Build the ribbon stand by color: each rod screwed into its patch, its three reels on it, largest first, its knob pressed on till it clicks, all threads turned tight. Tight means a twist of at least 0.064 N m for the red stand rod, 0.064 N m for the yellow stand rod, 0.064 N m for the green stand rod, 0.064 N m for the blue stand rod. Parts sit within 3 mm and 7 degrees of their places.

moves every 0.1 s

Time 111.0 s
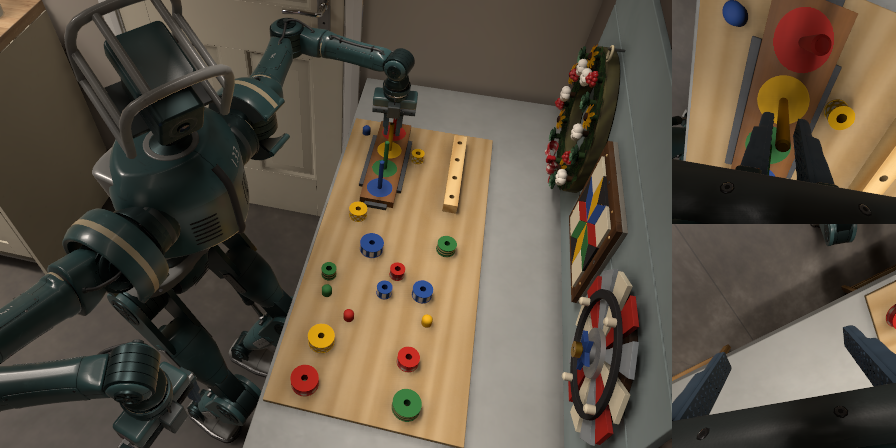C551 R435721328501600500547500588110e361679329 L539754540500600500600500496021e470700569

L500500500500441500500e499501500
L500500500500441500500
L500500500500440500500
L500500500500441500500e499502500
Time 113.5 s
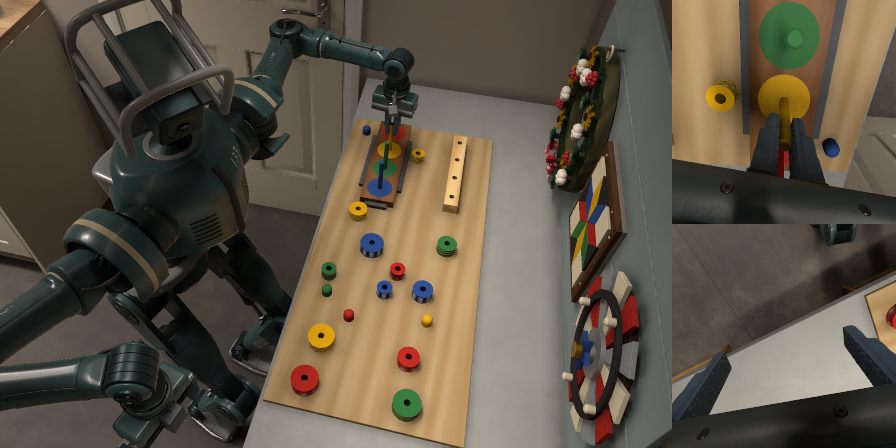C551 R435721328501600500547500588110e361679329 L539753540500600500412500547011e470701569

L500501500500559500500e501502499
L500501500500560501500
L500501500500559501500
L500501500500559500500e500499500
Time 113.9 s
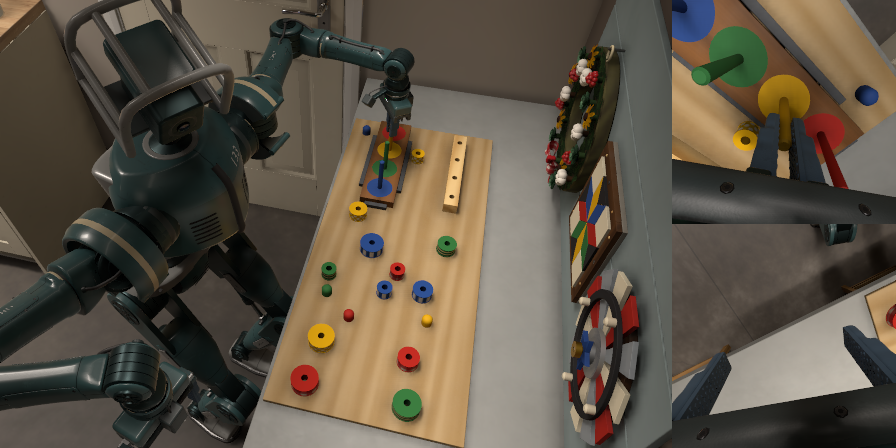C551 R435721328501600500547500588110e361679329 L539753540500600500469500595011e470701569

L500501500500559500500
L500501500500560501500e500502500
L500501500500560501500
L500501500500559500500
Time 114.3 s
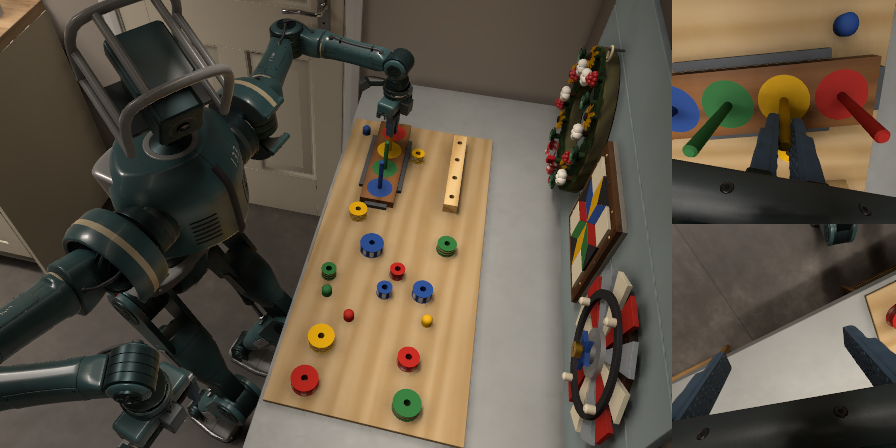C551 R435721328501600500547500588110e361679329 L539754540500600500561500579011e470701569

L500501500500559500500e499501500
L500501500500560500500
L500501500500559500500
L500501500500560500500e500499500
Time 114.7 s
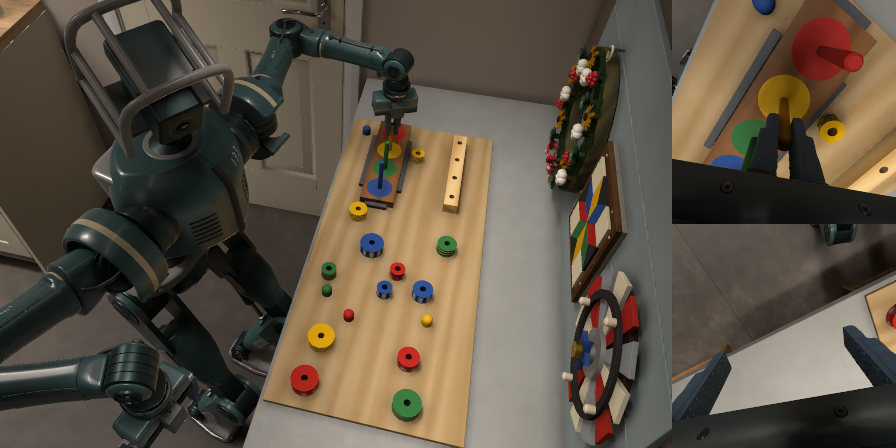C551 R435721328501600500547500588110e361679329 L539754540500600500600500504011e470700569

L501501500500559500500
L501501500500559500500e500500500
L501501500500559500500
L501501500500559500500e502502499
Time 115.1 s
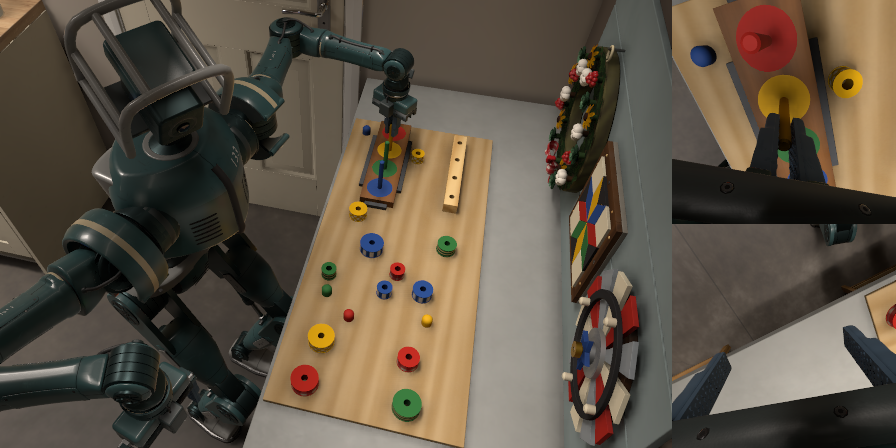C551 R435721328501600500547500588110e361679329 L539754540500600500567500426011e470700569

L501501500500559500500
L501501500500560500500
L501501500500555500510e502500499
L501501500500535500500
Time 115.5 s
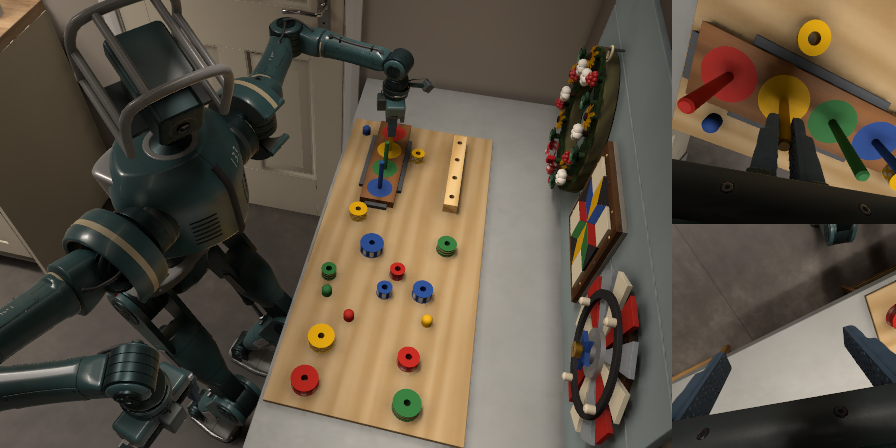C551 R435721328501600500547500588110e361679329 L539754540500600500499500400011e470700569

L500500500500513500500
hold
L500500500500496500500
L500500500500476500500
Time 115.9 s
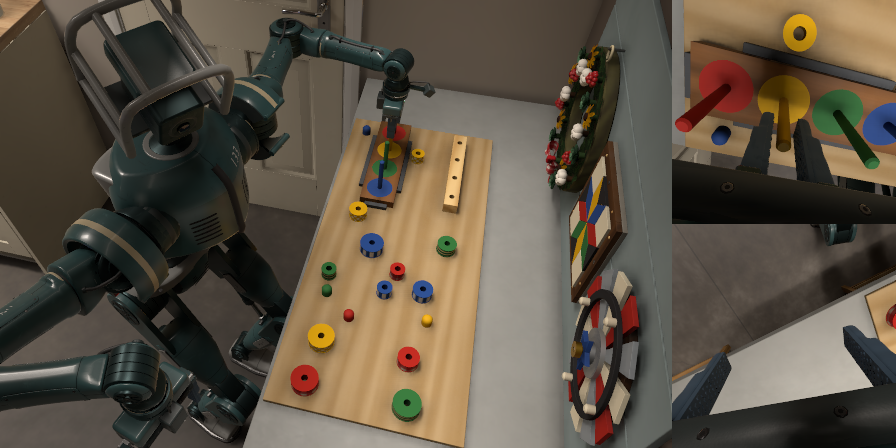C551 R435721328501600500547500588110e361679329 L539754540500600500480500402021e470700569

L500500500500454500500
L500500500500443500500e502502499
L500500500500441500500
L500500500500441500500
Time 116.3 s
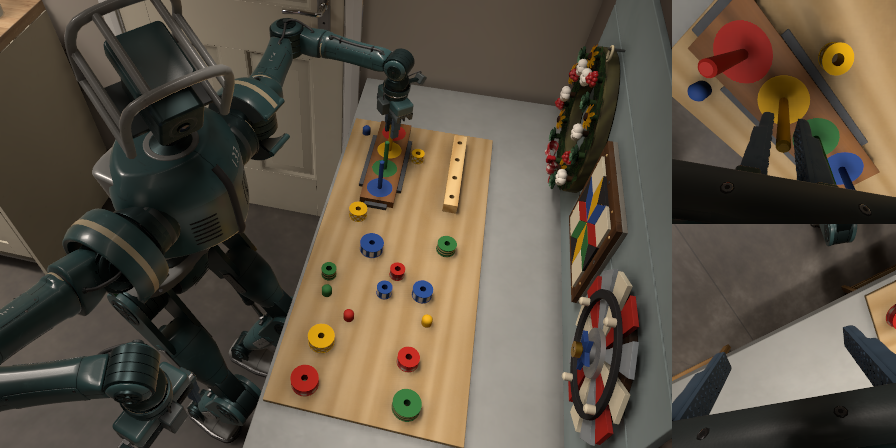C551 R435721328501600500547500588110e361680329 L539754540500600500552500415021e470701569

L500500500500440500500e501502499
L500500500501441500500
L501500500501441500500
L500500500500442500500
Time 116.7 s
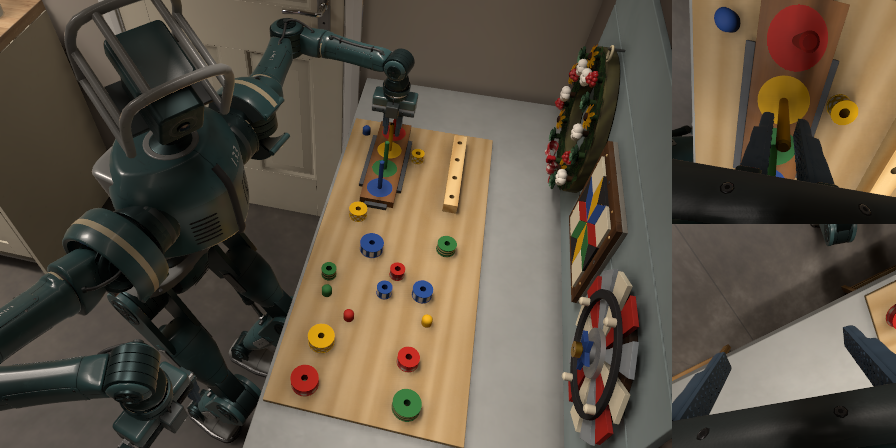C551 R435721328501600500547500588110e361679329 L539754540500600500599500486021e470700569

L500500500500441500500e499503500
L500500500500441500500
L500500500500441500500
L500500500500440500500
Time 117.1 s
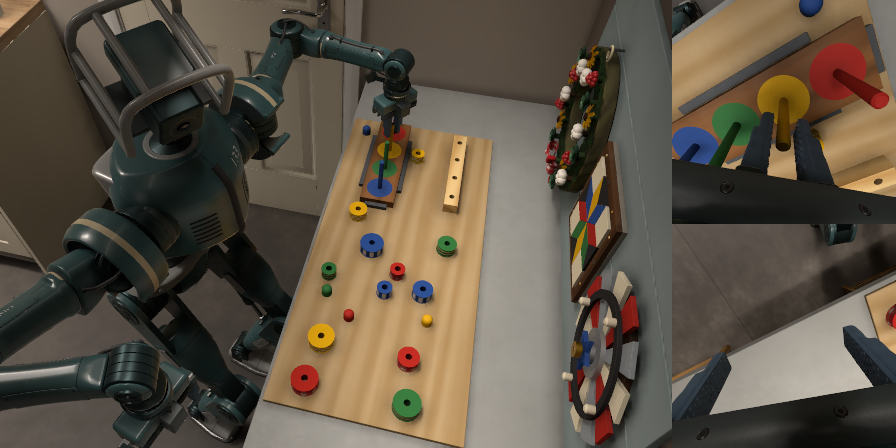C551 R435721328501600500547500588110e361679329 L539754540500600500575500566021e470701569

L500500500500440500500e499503500
L500500500500440500500
L500500500500441500500
L500500500500441500500
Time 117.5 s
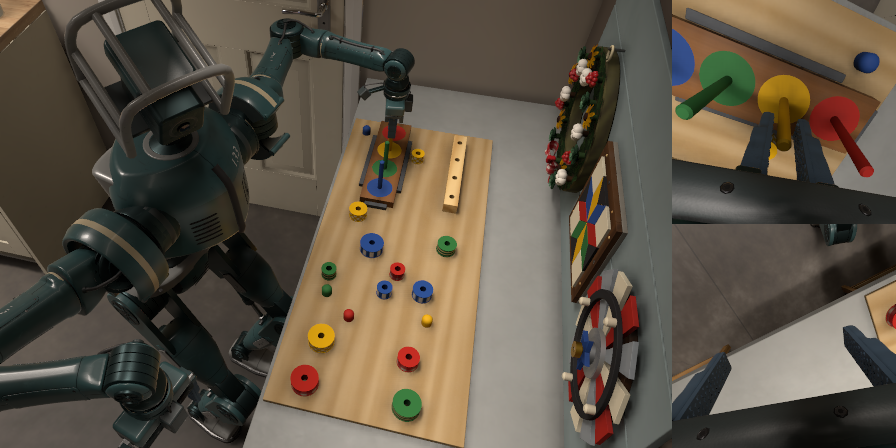C551 R435721328501600500547500588110e361679329 L539754540500600500497500600021e470701569

L500500500500441500500e499502500
L500499500501440500500
L500500500501441500500
L500500500500441500500e499502500
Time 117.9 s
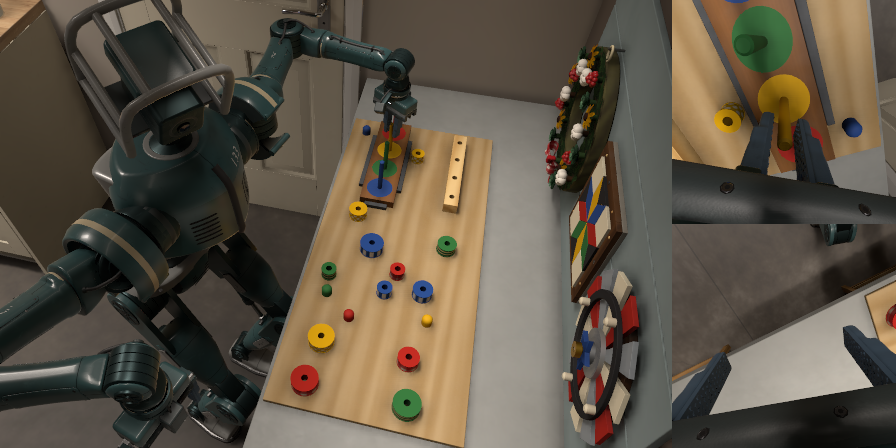C551 R435721328501600500547500588110e361680329 L539754540500600500422500563021e470701569

L500500500500441500500
L500500500500441500500
L500500499500445500479
L500500500500465499500e499501500
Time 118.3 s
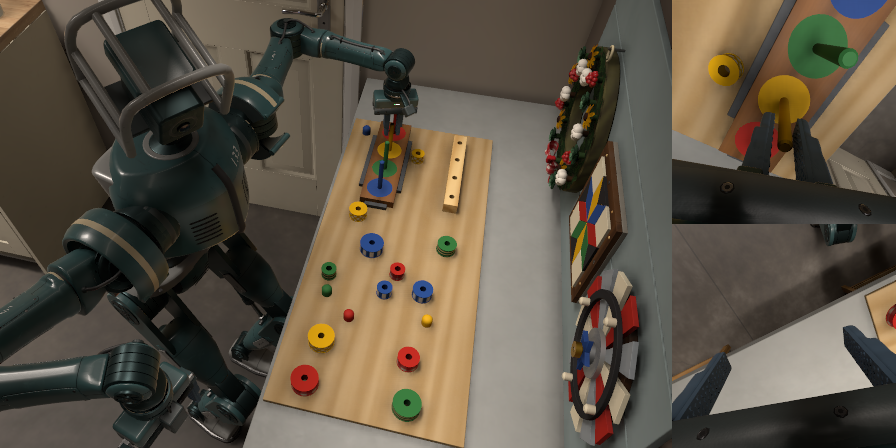C551 R435721328501600500547500588110e361679329 L539754540500600500401500483015e470701569

Re500498501 L500500500500487500500
hold
hold
hold
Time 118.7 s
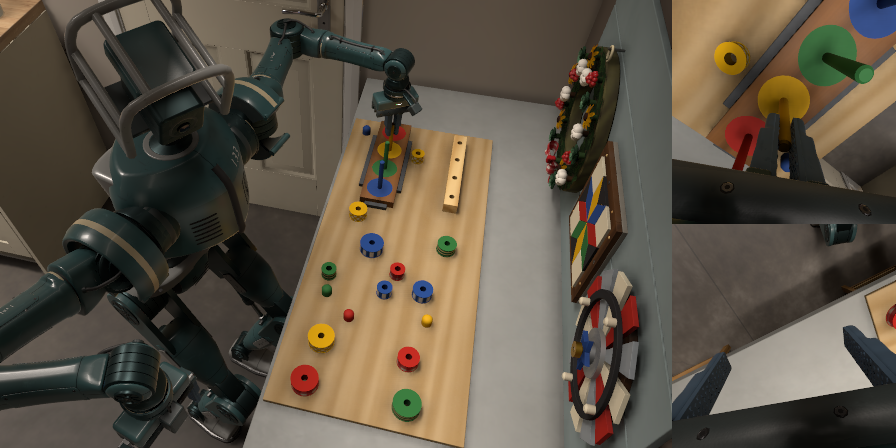C551 R435721328501600500547500588110e361679329 L539754540500600500404500471011e470701569

L500501500500524500500
L500501500500548500500e499502500
L500502500500558500500
L501503500500559500500
